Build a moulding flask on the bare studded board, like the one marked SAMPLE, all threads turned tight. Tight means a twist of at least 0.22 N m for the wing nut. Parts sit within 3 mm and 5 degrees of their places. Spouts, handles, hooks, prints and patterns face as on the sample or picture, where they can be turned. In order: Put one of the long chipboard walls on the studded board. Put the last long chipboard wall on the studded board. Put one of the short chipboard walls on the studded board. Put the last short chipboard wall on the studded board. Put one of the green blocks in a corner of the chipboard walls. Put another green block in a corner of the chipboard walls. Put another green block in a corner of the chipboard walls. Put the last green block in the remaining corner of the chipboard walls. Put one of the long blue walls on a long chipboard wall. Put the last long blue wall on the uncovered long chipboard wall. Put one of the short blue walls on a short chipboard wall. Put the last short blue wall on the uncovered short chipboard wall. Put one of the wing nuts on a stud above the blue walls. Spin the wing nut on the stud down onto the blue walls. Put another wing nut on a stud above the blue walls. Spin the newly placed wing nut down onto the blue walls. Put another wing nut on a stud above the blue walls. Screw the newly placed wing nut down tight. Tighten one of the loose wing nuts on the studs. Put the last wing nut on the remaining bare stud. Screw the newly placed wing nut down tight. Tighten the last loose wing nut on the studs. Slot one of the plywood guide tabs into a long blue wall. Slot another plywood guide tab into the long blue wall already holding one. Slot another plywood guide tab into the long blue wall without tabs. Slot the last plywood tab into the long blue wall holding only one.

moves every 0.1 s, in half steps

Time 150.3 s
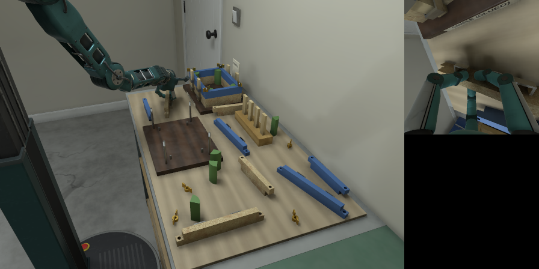C534 R458667575498588547456541420018t500484649i513507649m481511651e421600480

R500496500t500509495
R500490500
R500482500
R499474499
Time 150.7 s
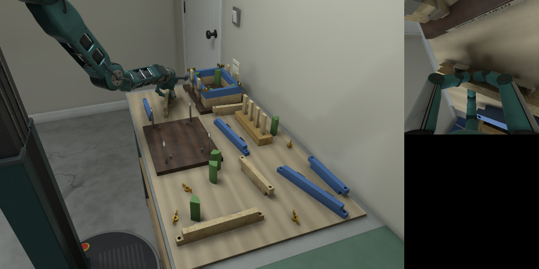C534 R458665575498588547456541420015t500488647i511506648m480511651e420600479

R499468499
R499464499t500509495i483490488m527484483
R500466500t500512493i480489485m530483480
R500472500t500514491i478487482m533481476
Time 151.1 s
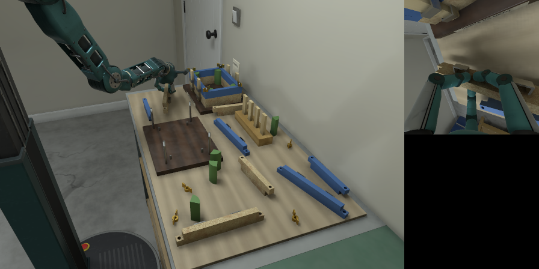C534 R458658575498588547456542420014t500489646i510506648m480511651e419601477

R501480499t500513492
hold
Rt500511493
R500500500
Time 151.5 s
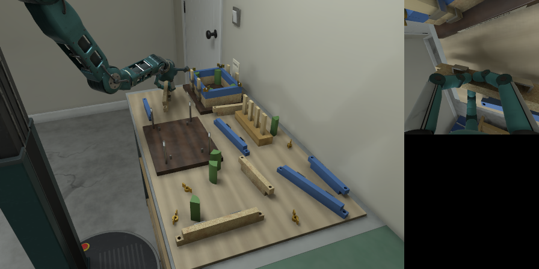C534 R458655574498588547456542420012t500491646i510506648m480512651e419602477

hold
hold
R505484488499498501500
R513468474496494502500
R525460452496492502500
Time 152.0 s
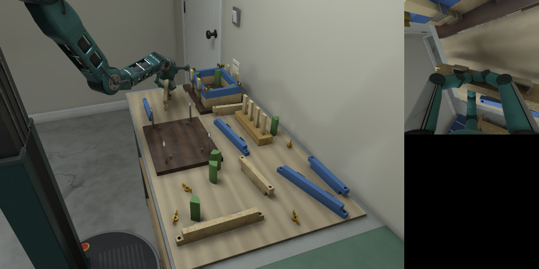C534 R460652572497589546458540419012t500491645i510506648m480512651e419602475

R533458435496492502500
R538462423494492503500
R541464418494492503500
R542468416494492503500
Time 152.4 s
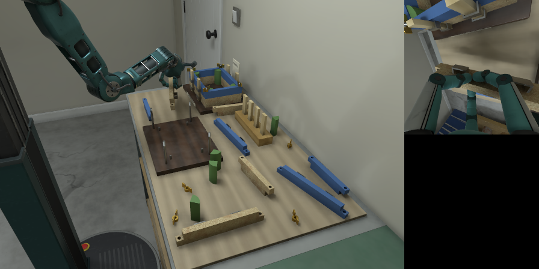C534 R466645558493590543461537416012t500491645i510506648m480512651e421604467

R543470415496492502500
R543472415496490502500
R543474415494490503500
R545476413494492503500
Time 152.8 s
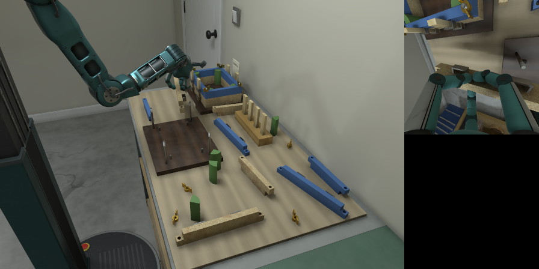C534 R476638537489591539467534412012t500491645i510506648m480512651e424605462

R545478413494492503500
R545480413494492503500
R546482412494492503500
R546484412494490503500
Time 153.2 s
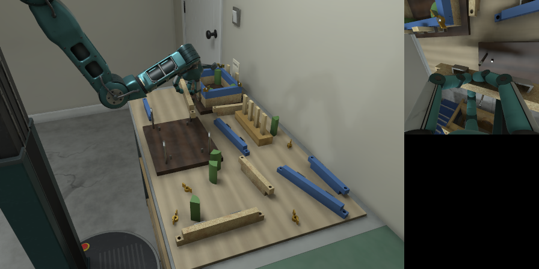C534 R486633517485592535472530409012t500491645i510506648m480512651e431603457

R545490413494490503500
R541498421494490503500
R533506432496490504500
R520518458497494503500
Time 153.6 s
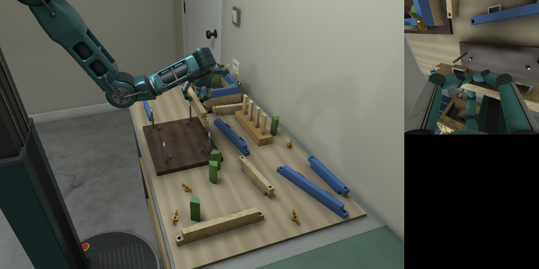C534 R494633500480593531478527406012t500491645i510506648m480512651e439600453

R508524483497496500500
R501518496
hold
hold
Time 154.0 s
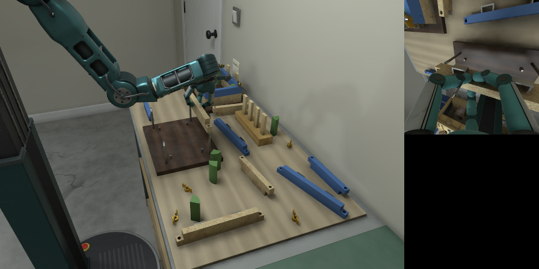C534 R495637497479593530480526406012t500491645i510506648m480512651e440600452

hold
R504502504499500501500
R507504507
R505506507497500500500
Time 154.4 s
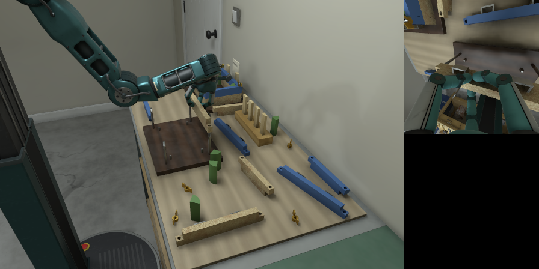C534 R496637498479593530480525405012t500491645i510506648m480512651e441599452

R500510503
R500514500499500501500
R501516499499500504500
R503516500
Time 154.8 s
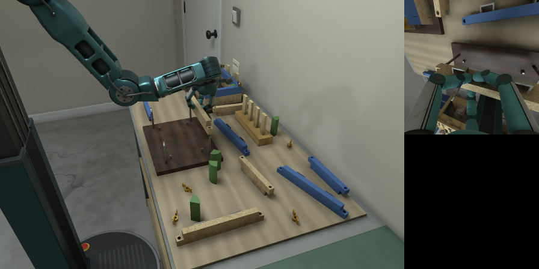C534 R496640498477593528480524405012t500491645i510506648m480512651e441599453

R501518499
R500518500
R500518500
hold
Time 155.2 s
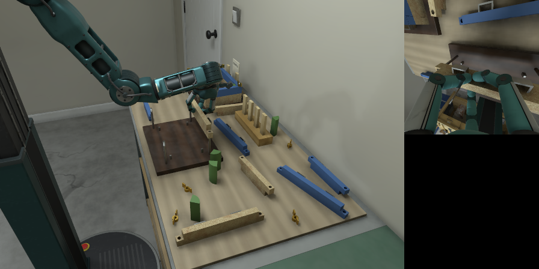C534 R496644498477593528479524405012t500491645i510506648m480512651e441599453

hold
hold
R500510500501500499500
R500524500503500497500
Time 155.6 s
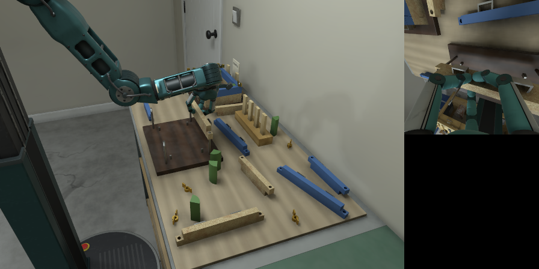C534 R496645498477593529479524405012t500491645i510506648m480512651e441599453

R500538500
R500546500
R501548501
R501546499
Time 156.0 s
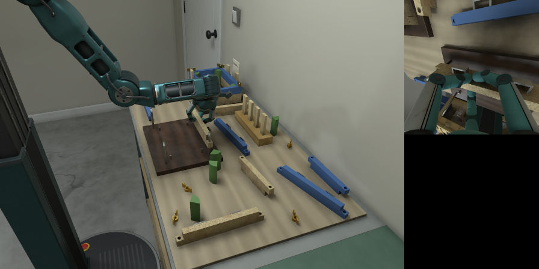C534 R496655498478593529480525405012t500491645i510506648m480512651e441599452

R500540500
R501532501
R501520501
R500510500t500510494i479488483m533481477
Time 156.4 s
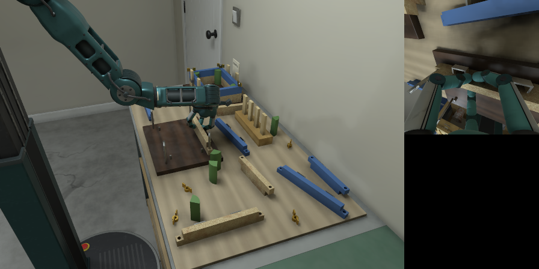C534 R496662498478593529480525405012t500491645i510506647m480512651e442599453

R500504500t500503498i487492490m526485484
Rt500490504i502501500m509495496
Rt500481507i514508505m497502501
Rt500480507i517510505m495503501
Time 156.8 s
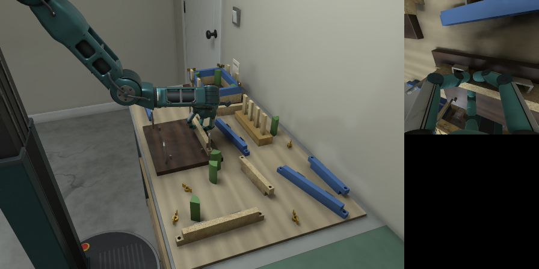C534 R496663498478593529480525405019t500486647i513507649m479512652e442599453

R501502501t500480507i516509505m495503501
R500504503500500500500t500486504i507504501
Rt500492502i501501500m499501500
hold
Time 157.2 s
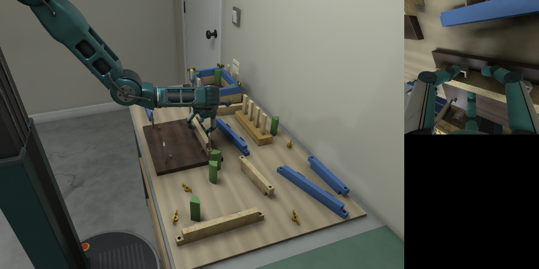C534 R496663498478593530480525405047t500465654i527515653m474515653e442599453

Rt500504499
Rt500507498
hold
hold
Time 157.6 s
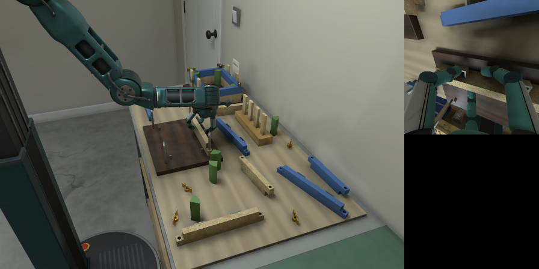C534 R496663498478593530480525405043t500469653i526515653m474515653e442599453

R500484500t500502500
R500466500t500499500i501501500m499501500
R500454497499504501500
R500450492496510502500
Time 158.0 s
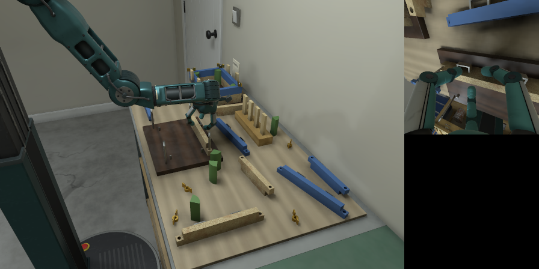C534 R496657498479593529478525406045t500469653i527515653m473515653e440599452

R503444476493518502500
R507440457490524505500
R509446437487528505500
R511452420487532505500
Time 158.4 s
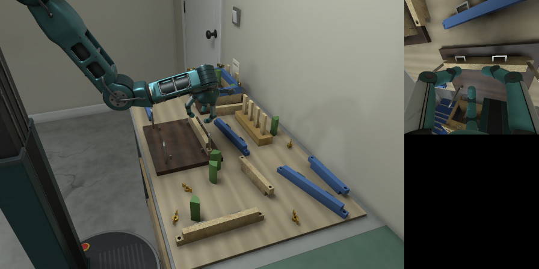C534 R498644489482595526462518409046t500469653i527516653m473516653e437602450

R512462410487532505500
R513470406487532505500
R513478403486532503500
R514482402487532502500
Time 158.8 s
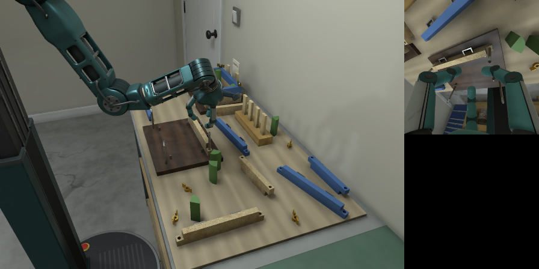C534 R500637468485596522440508421046t500469653i527516653m473516653e435602444

R514488402487532502500
R514492402487532502500
R514494402490530502500
R514496399489530500500
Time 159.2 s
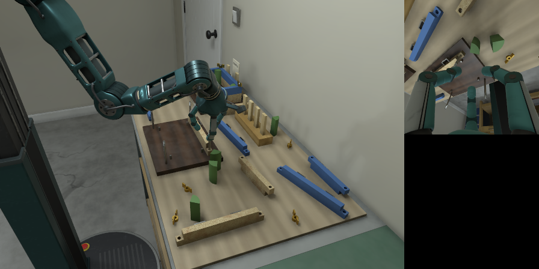C534 R503635446488598518422502437046t500469653i527516653m473516653e436602437

R514502399489532500500
R514506402489532500500
R514508402490532499500
R514510402490532499500
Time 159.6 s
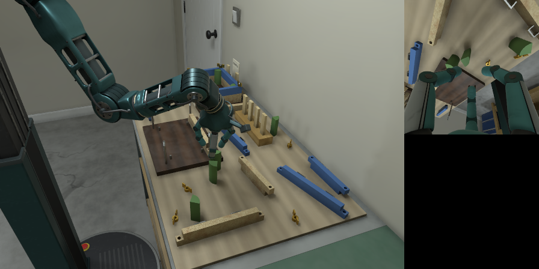C534 R506636427491599513411498455046t500469653i527516653m473516653e437600431

R514514402490532499500
R514520402490532499500
R513524403490534496500
R512530408490534496500
